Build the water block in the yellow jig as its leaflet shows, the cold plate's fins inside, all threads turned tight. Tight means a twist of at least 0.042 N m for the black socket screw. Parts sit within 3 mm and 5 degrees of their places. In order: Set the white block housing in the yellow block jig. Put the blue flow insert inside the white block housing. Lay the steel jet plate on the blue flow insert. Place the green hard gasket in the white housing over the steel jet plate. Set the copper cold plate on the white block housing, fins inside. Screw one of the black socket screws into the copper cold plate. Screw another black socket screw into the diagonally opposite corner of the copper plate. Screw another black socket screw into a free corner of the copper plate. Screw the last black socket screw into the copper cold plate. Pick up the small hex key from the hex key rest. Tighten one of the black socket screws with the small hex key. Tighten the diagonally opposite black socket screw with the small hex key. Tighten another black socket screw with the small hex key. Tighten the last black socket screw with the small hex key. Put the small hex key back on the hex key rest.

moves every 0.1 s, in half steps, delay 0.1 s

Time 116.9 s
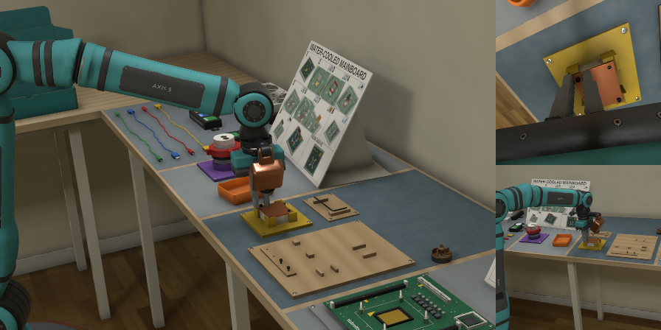C520 R493682672500600500595500531013

R496496498500350500500
R496496499501350498500
R497496500501350499500
R497498499502350499500
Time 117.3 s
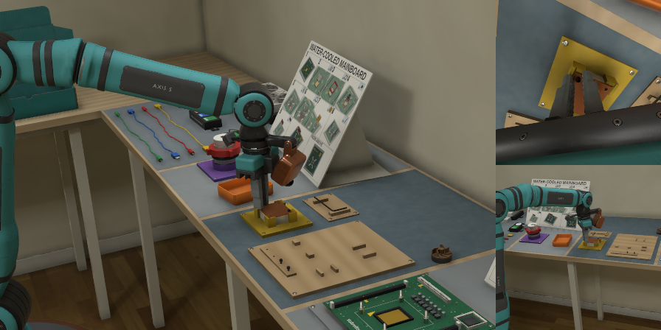C520 R493682672500600500543500590013

R498498501500350500500
R498498500500350500500
R498496500500352500500
R498496499500352500500
